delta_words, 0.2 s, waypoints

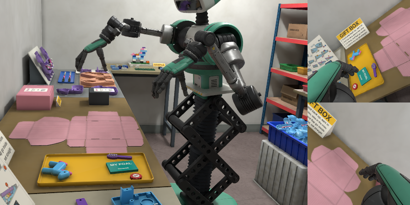R -257 238 1451, 0 100 0, -95 0 -32, 96, tips 15 -12 123, 21 106 124, 4 106 125, -13 107 122, -28 104 102. L 74 254 1122, 0 100 0, 95 0 32, 96, tips 15 12 123, 21 -106 124, 4 -106 125, -13 -107 122, -28 -104 102. Base. Camera 495, 2 25 97, 100 -6 0

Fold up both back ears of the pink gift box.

R right 0 tipaway 0 L up 1 away 1 tipaway 0 B523596452
